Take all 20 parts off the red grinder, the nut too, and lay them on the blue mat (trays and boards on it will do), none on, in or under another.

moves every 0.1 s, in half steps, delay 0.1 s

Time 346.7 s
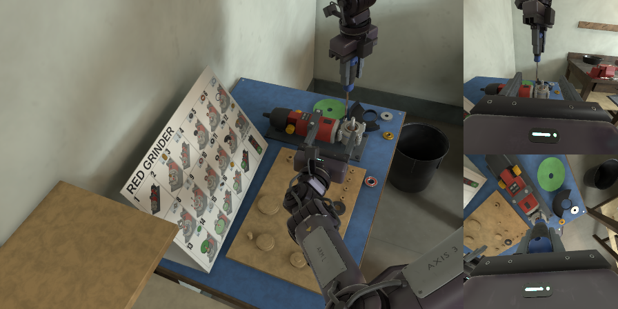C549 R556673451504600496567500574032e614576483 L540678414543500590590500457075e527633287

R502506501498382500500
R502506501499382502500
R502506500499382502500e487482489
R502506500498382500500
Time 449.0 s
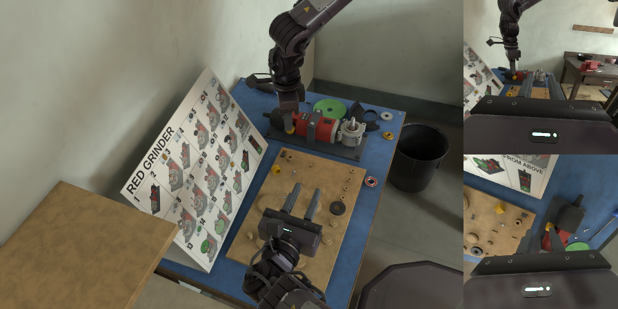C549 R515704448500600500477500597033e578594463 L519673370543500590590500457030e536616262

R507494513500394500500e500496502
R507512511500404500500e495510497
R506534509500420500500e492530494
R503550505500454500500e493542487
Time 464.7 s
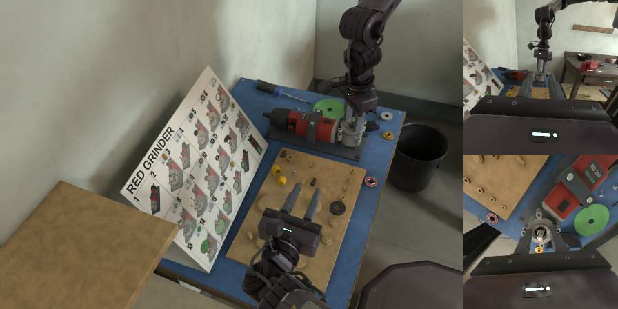C549 R558703443500600500467500594037e607596485 L519673370543500590590500457030e535615262

R502454500
R502454500
R502458500
R504472501
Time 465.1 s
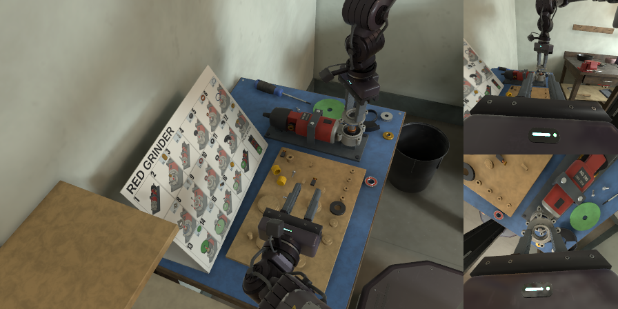C549 R558694443500600500467500594037e610592485 L519673370543500590590500457030e535615262

R502488501
hold
hold
R502498500
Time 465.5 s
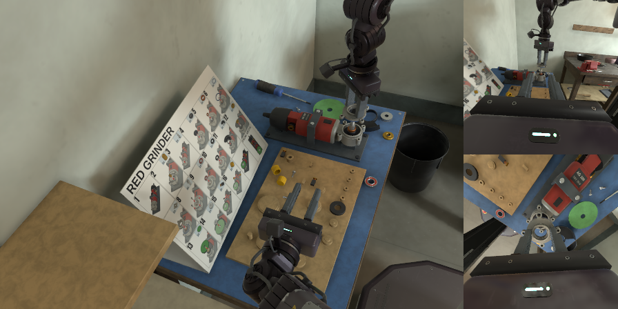C549 R558692443500600500467500594037e610592486 L519673370543500590590500457030e535615262

R497494495498496509500 L505496505497500495539
R489490488492488525500 L508494515490498486500
R483486484485482537500e578506522 L512492524486496477500
R482482478477478547500e602508522 L517490533481496472500
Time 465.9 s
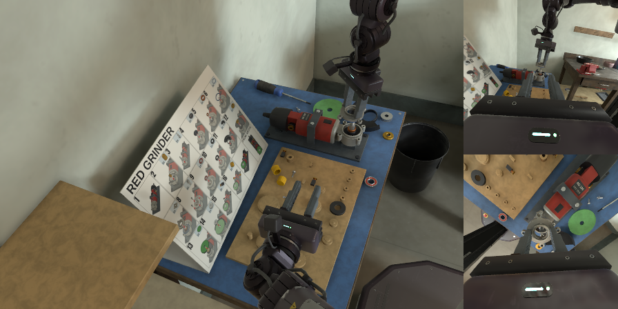C549 R555690441484599493460500591037e619592488 L520672373542501591590488459030e535615262

R479478474473476550500e615518514 L518488539477494467500
R477474475470476551500e614526504 L519486543474494461500
R477472475467476550500e598522496 L519488543472494455500
R477472473467476550500e572518492 L518486545470492454500
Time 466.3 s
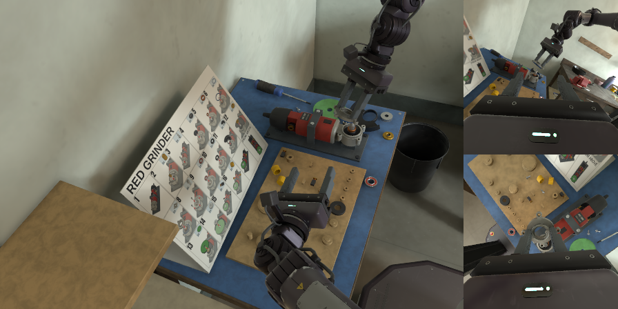C549 R550685435454583468444501583037e643597490 L524670382539507592583455468069e535616263

R478472470465476548500 L520486547467492453500
R482470471462476547500 L520486548469492452500
R483468473459474543500 L521486550469492452500
R485466475457474542500 L522486548467492453500
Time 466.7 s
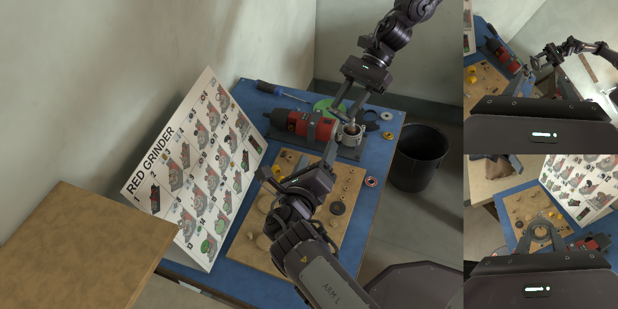C549 R545679429439551439429500571037e649600489 L528667393538515591561422488069e533617266

R487468474456476540500 L521486544470492454500
R489468474454476538500 L521486542472494455500
R492466475453476535500 L520486538473494459500
R492466477452476531500 L517486535474494463500
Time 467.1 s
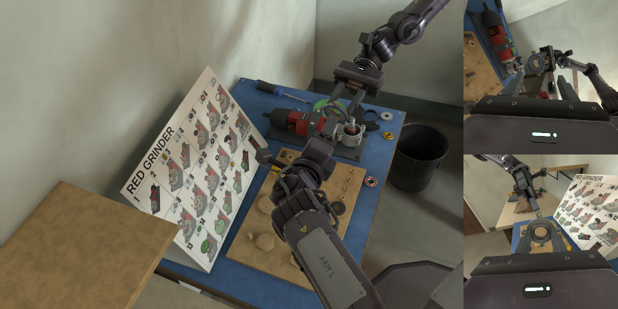C549 R543672424444509417417500556037e639608489 L532664403539522589532406510069e530620272

R495468479453478528500 L516490529480496468500
R497472480458480523500 L515492525483496473500
R499482486473486515500 L510494516487496483500
L505494505
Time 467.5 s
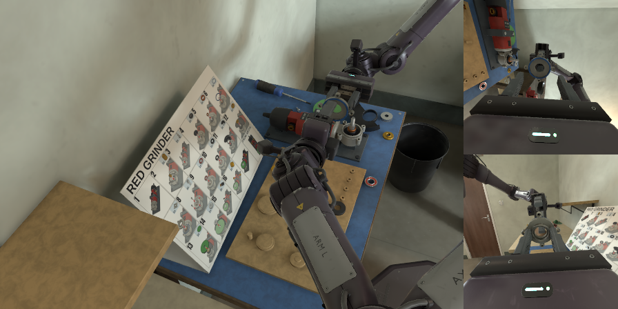C549 R541667421458476412410500543037e630625484 L535663409541526587511403523069e528621276

R501496496496500501500
hold
hold
hold
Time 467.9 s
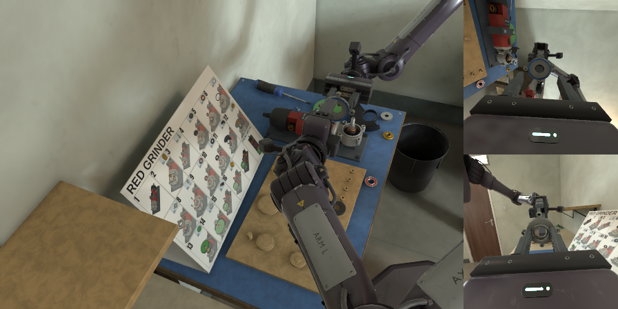C549 R541666421458474413410500543037e630626483 L535662409541526587511404524069e527621276

hold
L500500498
R501498496
hold
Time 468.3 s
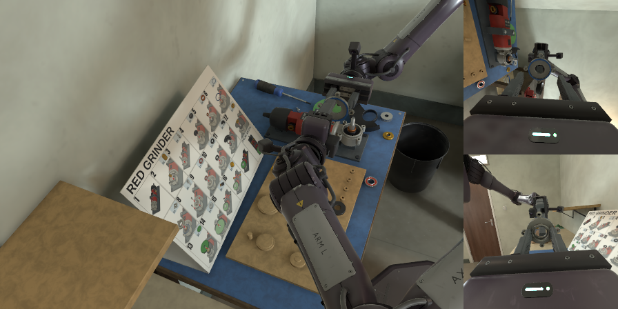C549 R541666420458474413410500543037e630626483 L535662409541526587511404524069e527621276

R501498498
hold
L504500499
L511504512
L518510524
L520512530
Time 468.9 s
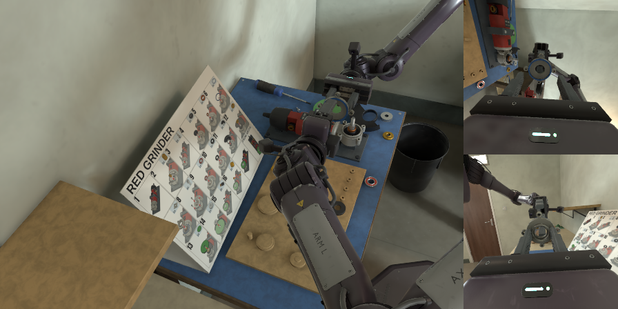C549 R541666420458474413410500543037e630626483 L536663410541526587511403524069e527623279

L518510531
L514508523
L510504514
L508504508
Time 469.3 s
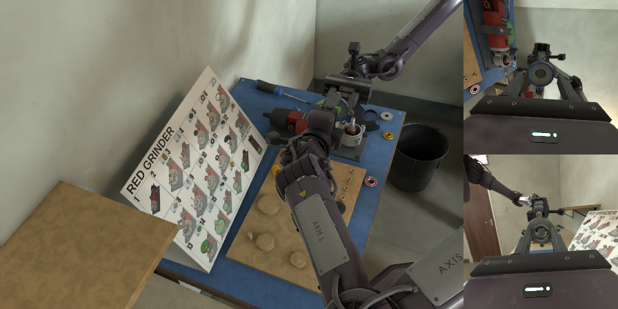C549 R541666421458474413410500543037e630626483 L539666417542526587511403524069e526626283

L508502508
L505500505
hold
hold
